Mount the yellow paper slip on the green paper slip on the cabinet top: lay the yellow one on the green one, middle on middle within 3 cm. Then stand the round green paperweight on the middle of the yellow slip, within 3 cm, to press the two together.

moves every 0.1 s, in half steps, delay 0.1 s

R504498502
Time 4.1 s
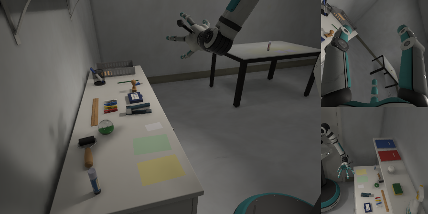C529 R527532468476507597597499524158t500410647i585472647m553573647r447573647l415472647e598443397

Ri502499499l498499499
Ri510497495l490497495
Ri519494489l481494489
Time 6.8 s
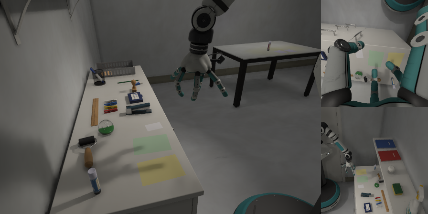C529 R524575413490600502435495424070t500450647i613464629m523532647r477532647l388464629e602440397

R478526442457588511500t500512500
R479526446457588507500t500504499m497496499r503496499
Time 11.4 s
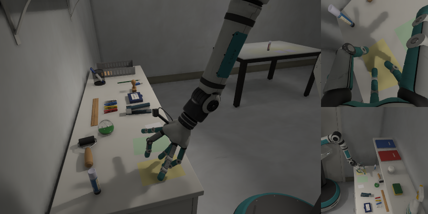C529 R491614371437576482573565521056t500464647i613463629m521529647r479529647l387464629e570472385

R503506499
R502508501
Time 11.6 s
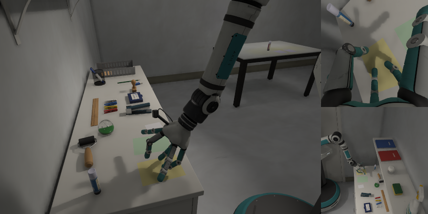C529 R491615371437576482573565522056t500464647i613463629m521529647r479529647l387464629e570473384

R502508501
R502506501
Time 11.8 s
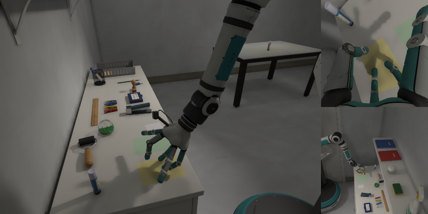C529 R491616371437576482573565522056t500464647i613463629m521529647r479529647l387464629e569474384

R502504501
R502506501
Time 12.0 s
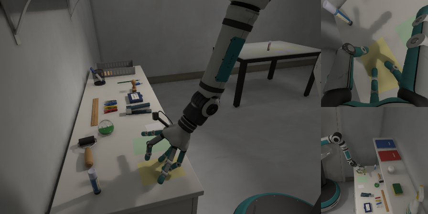C529 R491617371437576482573565522056t500464647i613463629m521529647r479529647l387464629e569475384

R502506501
R504506500
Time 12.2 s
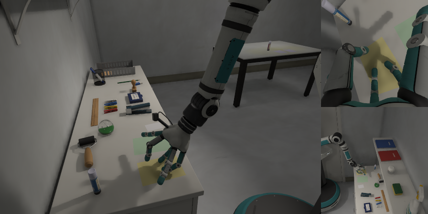C529 R491618371437576482573565522056t500464647i613463629m521529647r479529647l387464629e568476384

R504506500
R502508501
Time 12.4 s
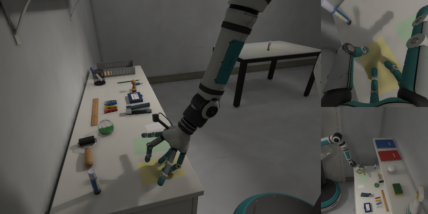C529 R491619371437576482573565521055t500464647i613463629m521528647r479528646l387464629e568476384

R502510501
R502496501
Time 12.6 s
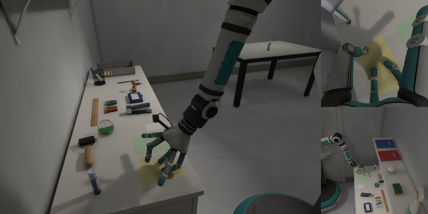C529 R491619371437576482573565522053t500464647i613463629m521526646r479526646l387464629e568477384

Rm500504501r499504501
Rm500503501r499503501
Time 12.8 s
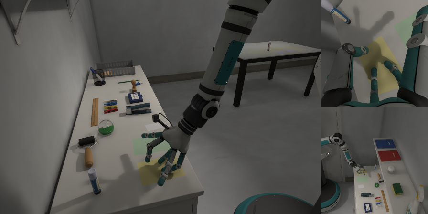C529 R491619371437576482573565522054t500464647i613463629m521528646r479528646l387464629e568477384

R504498500
hold
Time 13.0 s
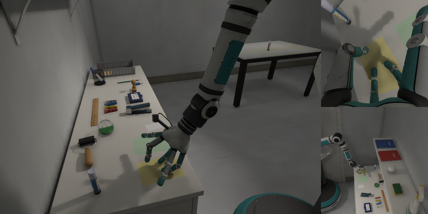C529 R490619371437576482573565522055t500464647i613463629m521528646r479528646l387464629e568477384

hold
R512500503r500502501
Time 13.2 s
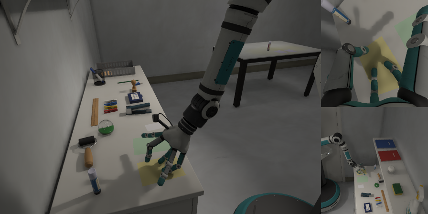C529 R491619371437576482573565522055t500464647i613463629m521528647r479528646l387464629e568477384

R523500506r499503501
R540500509m501503501
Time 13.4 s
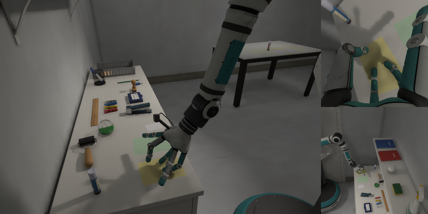C529 R492619372437576482573565522054t500464647i613463629m521528646r479528646l387464629e568476384

R552500511
R561500515
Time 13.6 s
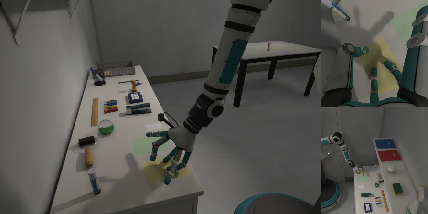C529 R497619373437576482573565522054t500464647i613463629m521528647r479528647l387464629e569475385

R563500516r499504501
R553500513m501504501
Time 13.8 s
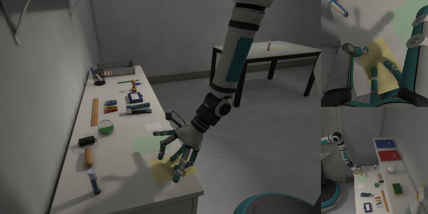C529 R503619374437576482573565522055t500464647i613463629m521528647r479528647l387464629e569473386

R538498509m501504500
R522488504499500502500
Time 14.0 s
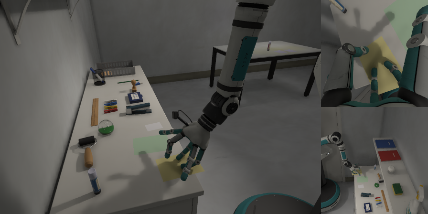C529 R508619375437576482573565522055t500464647i613463629m521528647r479528647l387464629e570472387

R516478503497500505500m502503500r499504500
R539474511496500509500m501500500r500500499
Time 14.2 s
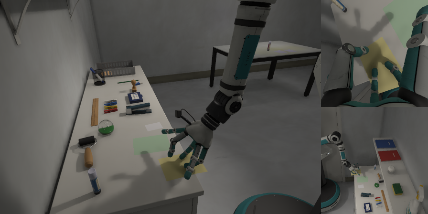C529 R510617376436575482572566521058t500464647i613463629m521531647r478531647l387464629e571471387

R571478522497500512500m500498500r500498499
R585488526496500514500
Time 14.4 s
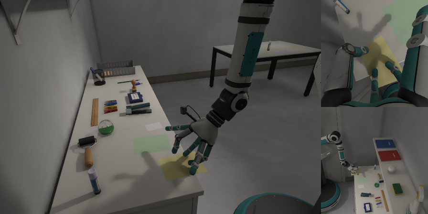C529 R515615377434572481569569520059t500464647i613463629m522531647r478531647l387464629e572469389

R582500522496500514500m499498500
R551504514
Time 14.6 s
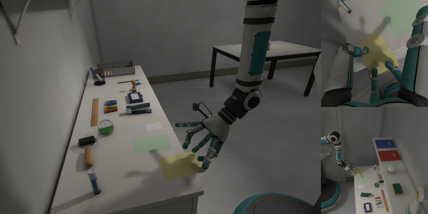C529 R525614380430569480566573519057t500464647i613463629m522530647r478530646l387464629e572468392

Rr501499500
hold
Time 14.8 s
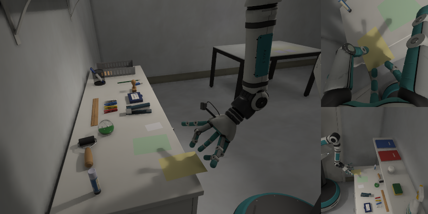C529 R528614381429567479564574519057t500464647i613463629m521529647r478530646l387464629e572470395

R503498499
R506500501t500502500m499498500
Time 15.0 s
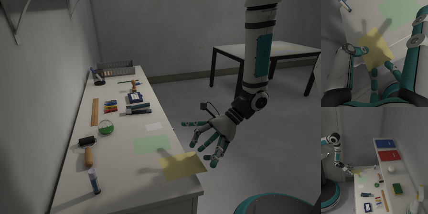C529 R528614381429567479564574519056t500464647i613463629m521529647r479529646l387464629e571470395

R517514501t500505500m497496500r502497500
R529530500t500505500m497496500r503496500
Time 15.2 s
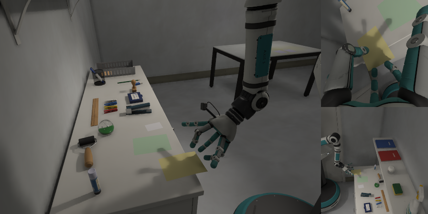C529 R529615381429567479564574519055t500465647i613463629m521528647r479529646l387464629e571471395

R524546500t500505500m497496500
R511554501t500505500m497496500r503496500
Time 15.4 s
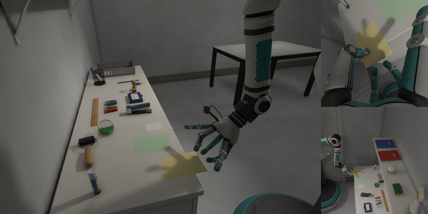C529 R532619381429567479565574519048t500469647i613463629m519526647r481526646l387464629e569474395

R496540500t500505500m497496500r503496500
R482518496t500505500m497496500
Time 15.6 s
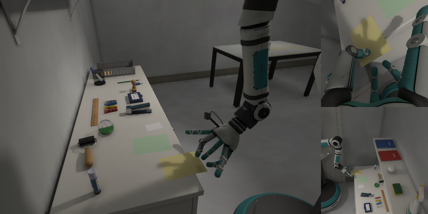C529 R532625381429567479565574519043t500472647i613463629m517524647r482524646l387464629e566481395

R475504493t500505500m497496500r503496500
R476498491t500505500m497496500r503496500
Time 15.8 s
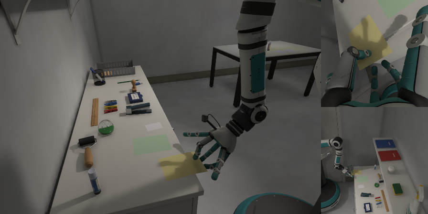C529 R530627381429567479564574519037t500475647i613463629m516521647r484522646l387464629e565483395

R486496496t500505500m497496500r503496500
Rt500505500m497495500r503496500
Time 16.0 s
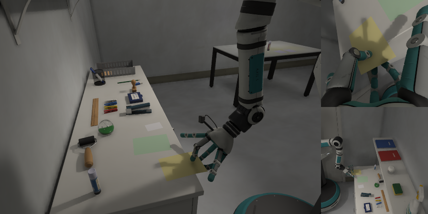C529 R527627379429567479564574519031t500478647i613463629m514519647r485520647l387464629e565483393

R504494502t500505500m497495500r503496500
Rt500505500m496495500r503496500
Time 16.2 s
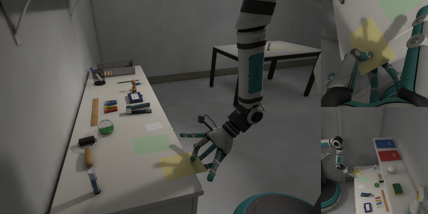C529 R527626380429567479564574519025t500481647i613463629m512517647r487518647l387464629e565483393

R504492502t500505500m496495500r503496500
R505492503t500505500m496495500r503496500
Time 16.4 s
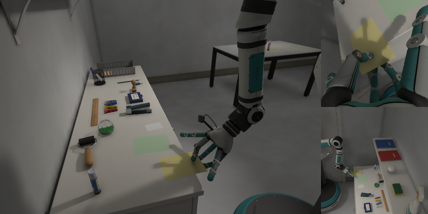C529 R527626380429567479564574519019t500484647i613463629m510514647r489516647l387464629e565482393

R506492501t500505500m496495500r503496500
R504492500t500506500m496495499r503496500
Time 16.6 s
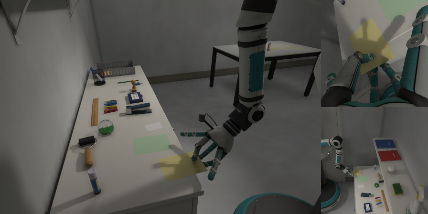C529 R527625380429567479564574519013t500487647i613463629m508511647r490514647l387464629e566482393

R504490502t500506500m496495499r503495500
R504490502t500506500m496494502r503495500
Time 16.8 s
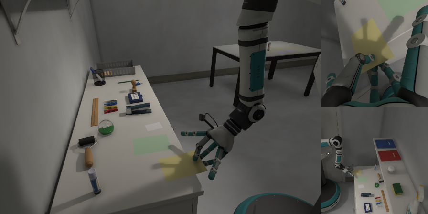C529 R528624380429567479564574519007t500490647i613463629m506509647r492511647l387464629e566481393

R504488502t500506500m496494502r504495500
R504486502t500507500m495493499r505494500
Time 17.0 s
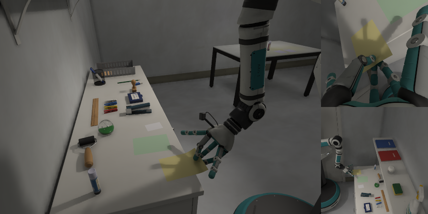C529 R528623380429567479564574519003t500493648i613463629m506507650r492509648l387464629e566480394

R502486501t500507499m494492496r506493501
R503484499t500505498m496495497r507492499
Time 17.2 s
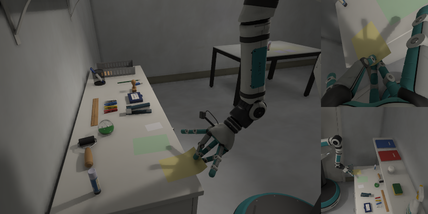C529 R528622380429567479564574519002t500493650i613463629m506507651r493509650l387464629e567479394

R501474498t500504497
R496462498499500502500t500508496i499500501m495494497r505494496l501500501
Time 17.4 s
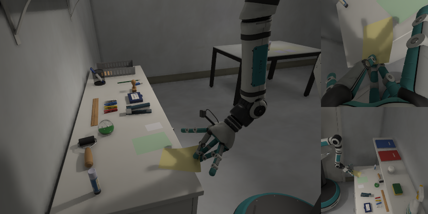C529 R528620380429567479565574519001t500492650i613463629m506506651r494507651l387464629e568477393

R494452499i498501502l502501502
R492446498t500510496l503501503
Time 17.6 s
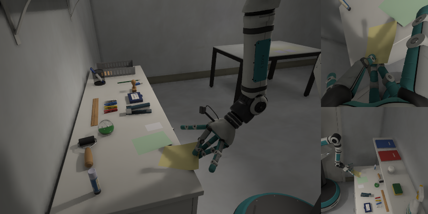C529 R527616380428567479564575518000t500491650i613463629m506505651r494506651l388464629e570473393

R492444498i498501502l504501503
R495448497l503501503
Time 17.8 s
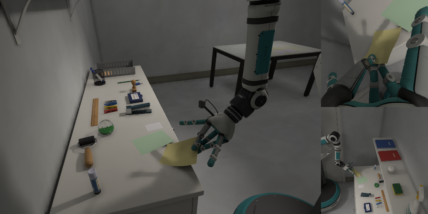C529 R526610379428567479564575518000t500492651i611464631m506506651r494505651l389464631e573468393

R495458497
R496470498i499500501l501500501
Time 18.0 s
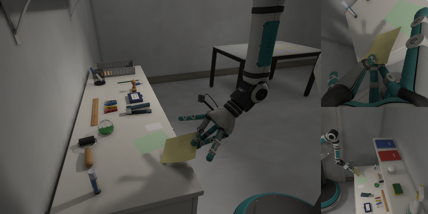C529 R525604379428567479564575519000t500492651i611464631m506506651r495505650l391465632e577462392

R500484500
R502494501l501500501
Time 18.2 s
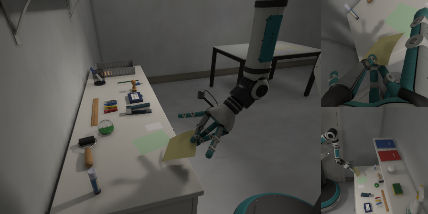C529 R525602379428567479564575519000t500492651i610464631m506506651r495505650l392465633e579459392

hold
hold
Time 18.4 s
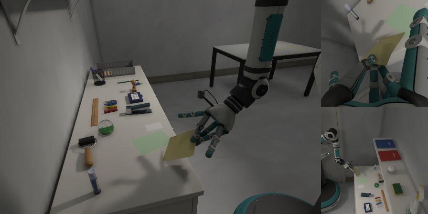C529 R525602379429567479564574519000t500492651i610464632m506506651r495505650l392465633e580459392

Rl499500499
hold
R501494503
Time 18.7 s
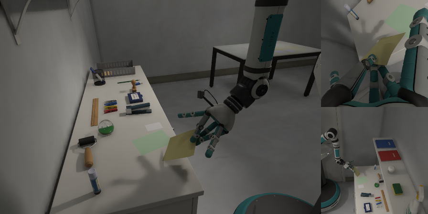C529 R525602379428567479564575518000t500492651i610464632m506506651r495505650l392465634e580459392

R491478516500494500500l501500500
R480462530500484500500
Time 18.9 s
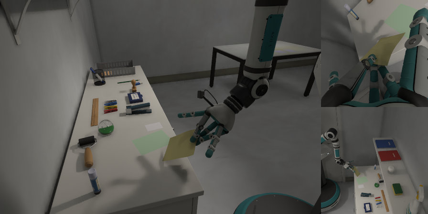C529 R524601379428567479564575519000t500492651i610464632m506506651r495505650l391465633e580458392

R467462542499474502500l501500501
R460470548499468502500
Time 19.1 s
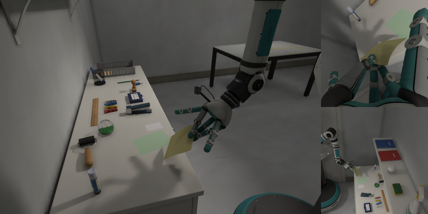C529 R522598382430567475563575522000t500492651i610464632m506506651r495505650l393465633e583455396

R459484547498464499500
R460492543498464499500
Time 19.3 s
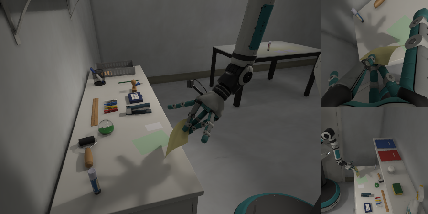C529 R517594387433566467559575529000t500492651i610464632m506506651r495504650l392465633e585455402

R461496542499464502500
R461498542499462502500
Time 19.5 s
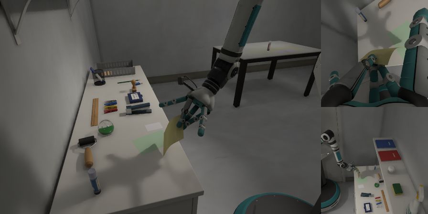C529 R513594391438566457555575537000t500491651i610464632m506506651r495504650l392465634e584457408

R461500542499462502500
R462498540499462502500
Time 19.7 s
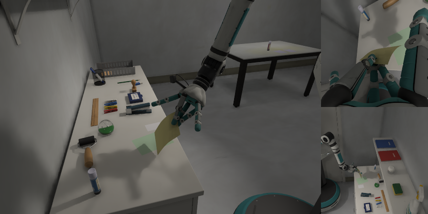C529 R508594396445565449548576544000t500491651i610464632m506506651r495504650l392465634e583460413

R462498540499464502500
R461500542499464502500
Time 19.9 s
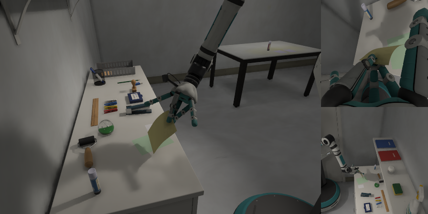C529 R503594400452565441541576550000t500491651i610464632m506506651r495504650l392465634e581465417

R461506542499464502500
R465516539500466500500
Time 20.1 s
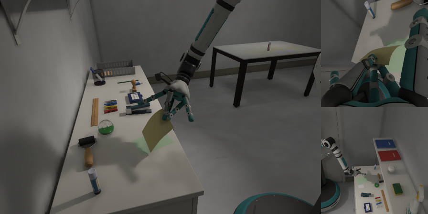C529 R499594404461564434533576555000t500491651i610464632m506506651r495504650l392465634e578471420

R480538533500476500500
R495558526499488502500
